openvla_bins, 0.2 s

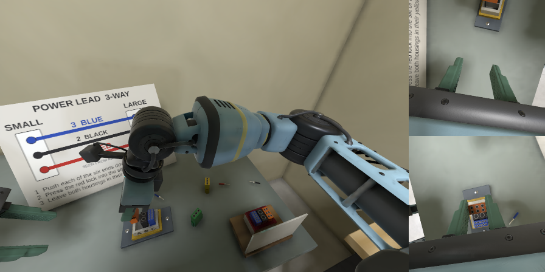R -171 162 333, -42 80 42, -30 -56 77, 27. L -301 178 273, 34 53 78, 33 70 -63, 46. Base. Camera 424, 0 -81 -59

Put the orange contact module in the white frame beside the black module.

130 136 131 128 126 127 52 128 128 128 128 128 128 107 128 128 128
